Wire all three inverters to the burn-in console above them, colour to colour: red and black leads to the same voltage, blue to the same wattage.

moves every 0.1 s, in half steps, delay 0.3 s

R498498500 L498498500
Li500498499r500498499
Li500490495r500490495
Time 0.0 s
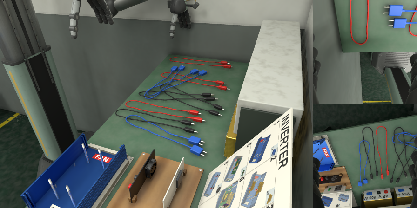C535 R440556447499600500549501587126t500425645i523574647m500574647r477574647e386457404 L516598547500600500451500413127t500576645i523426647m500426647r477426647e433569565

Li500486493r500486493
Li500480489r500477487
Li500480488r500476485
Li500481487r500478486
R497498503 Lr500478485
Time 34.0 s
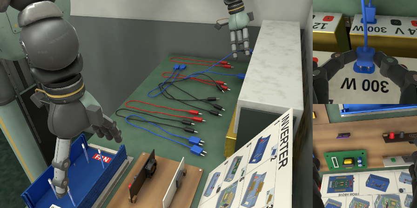C535 R457587333499600500541500591126t500425645i523574647m500574647r477574647e394492306 L579601487528594479546506589021t500520644i523422645m500482646r477422645e494529536

Lt500474487m500538477
L502498498t500470484m500543471
L507498495t500469483m500545469
L515500490
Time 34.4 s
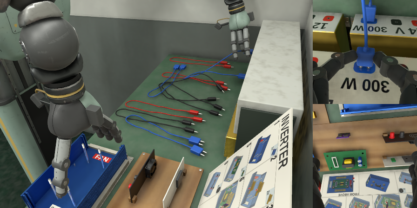C535 R457587333499600500541500591126t500425645i523574647m500574647r477574647e394492306 L579601486527594479546506589020t500520644i523423645m500483645r477422645e494529536

L522498485
L526496482
L522496485
hold
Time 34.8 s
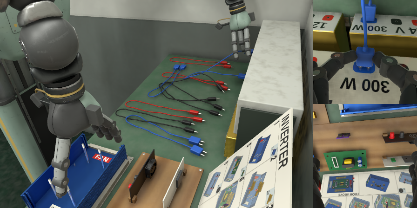C535 R457586333499600500541500591126t500425645i523574647m500574647r477574647e394492306 L581601486527594479546506589019t500519643i523423645m500483645r477422645e496529533

hold
hold
L518502483
L518504481
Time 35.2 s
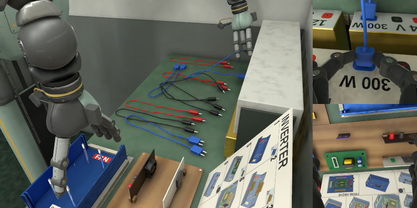C535 R457586333499600500541500591126t500425645i523574647m500574647r477574647e394492306 L581601486526594480546506589019t500519643i523423645m500482645r477422645e497529531

hold
L514506486
hold
hold
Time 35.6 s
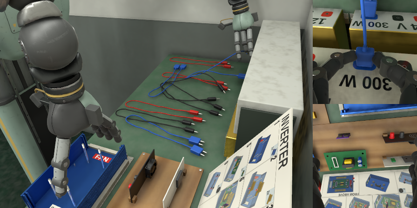C535 R457586333499600500541500591126t500425645i523574647m500574647r477574647e394492306 L582601485527594480546506589019t500519643i523423645m500482645r477422645e497529530

L501502496
L492498503
L492500503
L492498501
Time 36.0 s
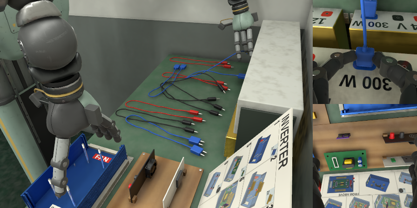C535 R457586333499600500541500591126t500425645i523574647m500574647r477574647e394492306 L582601485527594480546506589019t500519643i523423645m500483645r477422645e497529531

hold
hold
Lt500476489m500536479
Lt500492497m500514495
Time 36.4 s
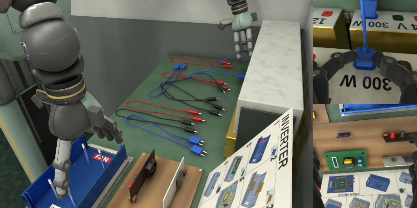C535 R458587333499600500541500591126t500425645i523574647m500574647r477574647e394492306 L582601485528594479546506589019t500519643i523423645m500483645r477422645e496529533

Lt500501500m500500501
hold
L494500503m500500499
Lt500500499m500500499
Lt500503500i500497499m500497499r500497499
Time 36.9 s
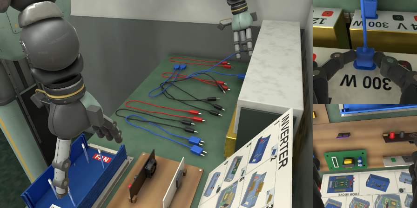C535 R458587333499600500541500591126t500425645i523574647m500574647r477574647e394492306 L582601485528594479546506589023t500521644i523423645m500481646r477422645e496529534

Lt500505500m500496500
Lt500504500
Lt500502500i500495497r500495497
L496494499t500501501i500487493m500498500r500489493
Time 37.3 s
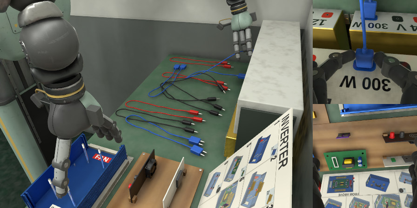C535 R458587333499600500541500591126t500425645i523574647m500574647r477574647e394492306 L581601486528594479546506589027t500522643i523421644m500478646r477420645e495529534

L488476502t500502501i500484490r500488492
L480460505500502500500i500485490r500487491
L474460504500510500500t500502501i500489492m500499501r500488491
L469472498500518500500r500491493
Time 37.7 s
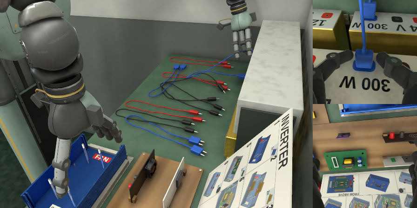C535 R458587333499600500541500591126t500425645i523574647m500574647r477574647e394492306 L581601486527594479546506589033t500525644i523412640m500475646r477412640e495528535

L471486492500526500500i500496497
L474496490500532500500
L474506488500534500500
L472514486500534500500r500499499
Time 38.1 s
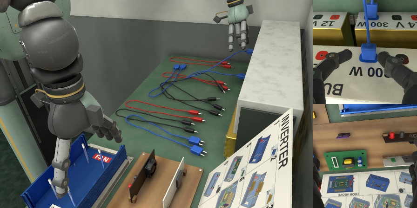C535 R457587333499600500541500591126t500425645i523574647m500574647r477574647e394492306 L576594486526594477554506584036t500527645i523398630m500474647r477399631e493526539

L470520486500534500500
L472526488500534500500
L472538488498534500500
L474546488500534500500
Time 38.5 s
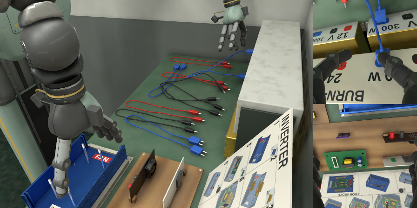C535 R458587333499600500541500591126t500425645i523574647m500574647r477574647e394492306 L570596483519594471574506568036t500528645i523398630m500474647r477398630e492527540

L472552488500534500500
L474554488500534500500e508514485
L472556488500534500500e512512482
L472554486500534500500
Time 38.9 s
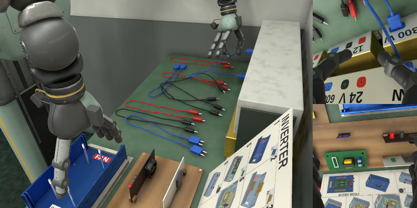C535 R458587333499600500541500591126t500425645i523574647m500574647r477574647e394492306 L565605480511594467588506546036t500528645i523398630m500474647r477398629e492530539

L474552488500532500500
L478546489500528500500
L481536493500520500500
L487522496500514500500
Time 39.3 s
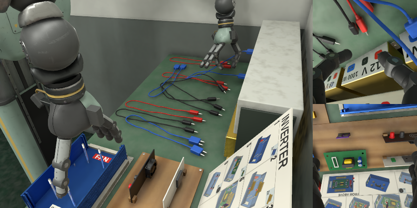C535 R457587333499600500541500591126t500425645i523574647m500574647r477574647e394492306 L559617478502594465597506523036t500528645i523398630m500474647r477398629e494533536

L492512497500508500500
L493502497
hold
L498496500
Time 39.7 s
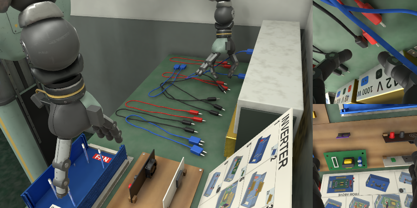C535 R458587333499600500541500591126t500425645i523574647m500574647r477574647e394492306 L556624476497594465599507508036t500528645i523398630m500474647r477398629e495535534

hold
hold
L500498498
hold
hold
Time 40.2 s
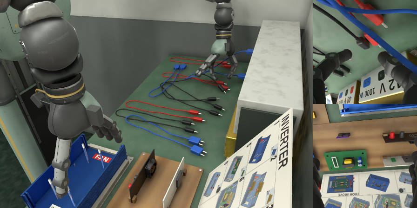C535 R458587333499600500541500591126t500425645i523574647m500574647r477574647e394492306 L556625476497594465599507508036t500528645i523398630m500474647r477398629e495535534

hold
L495496497510492501500t500497500m500504500
L493498493522484501500t500495500m500506500
L490500489526480500500
L490500489529478502500t500495500e520490459
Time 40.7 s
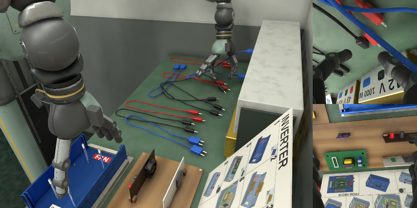C535 R458587333499600500541500591126t500425645i523574647m500574647r477574647e394492306 L556625476497594466599507509036t500528645i523398630m500474647r477398629e495535533

L491498491529480502500t500493498i500501501m500512496r500502502e523480452
L493498491529480502500t500499500i500500499m500501500r500499500e528478441
L493502493527480502500t500500501e524482440
L493504493527480502500t500501501e521486434
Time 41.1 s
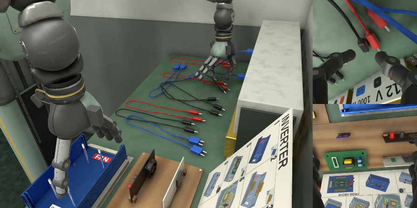C535 R458587333499600500541501591126t500425645i523574647m500574647r477574647e394492306 L555625474499599485597504525025t500522645i523398630m500480647r477398629e499533526

L493512493522484501500e518494439
L493520495516488500500i500498498e513498450
L494524499e509506466
L498520500i500498498e503504481
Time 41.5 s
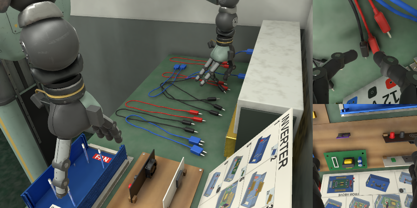C535 R458587333499600500541500591126t500425645i523574647m500574647r477574647e394492306 L554626473499600505592499539023t500521645i523401633m500481647r477398630e503530514

L496514503i500495495
hold
hold
hold
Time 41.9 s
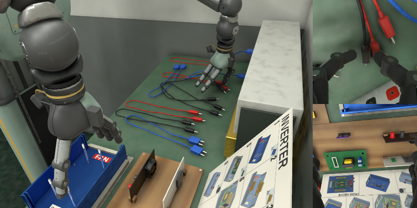C535 R458587333499600500541500591126t500425645i523574647m500574647r477574647e394492306 L553631473498599510590497543023t500521645i523403634m500481647r477398630e504530511

L498500498t500496500m500504500r500499499
L499500496t500495500m500505500
L500500498t500495500m500505500e504494485
Lt500495500m500506500e504490487
Lt500495500m500505500
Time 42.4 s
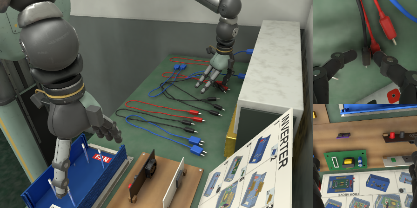C535 R457587333499600500541500591126t500425645i523574647m500574647r477574647e394492306 L553631472499600510590497543018t500519645i523402633m500483647r477399630e504530510

L496500501t500495500m500506500
Lt500493497i500496496m500511495r500499499
L498496502t500481490i500498499m500530483r500502501
L498482502500494500500t500470481i500501501m500543467r500504504e503488493
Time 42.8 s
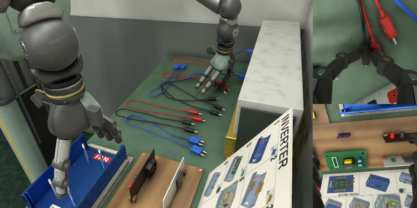C535 R457587333499600500541500591126t500425645i523574647m500574647r477574647e394492306 L553632472499600510590497542011t500515646i523402633m500487648r477399631e504529510

L497468507500486500500t500470481i500504503m500539468r500506505e502476500
L503466520495480497500t500473483i500506505m500534473r500506504e499476520
L511474535489478495500t500505503i500495495m500492505r500494494
L516484544483478492500t500501503m500496505r500492493
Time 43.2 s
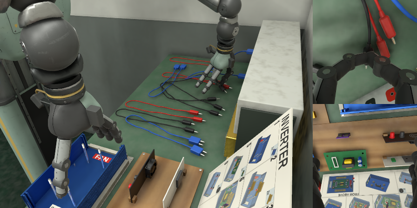C535 R458587333499600500541500591126t500425645i523574647m500574647r477574647e394492306 L553628473498600510588497547000t500508642i523403634m500499641r477404635e504526510

L510494531487484494500t500500502m500498504
L502498512t500497501
Lt500495500
Lt500488495i500501501m500517492r500501501
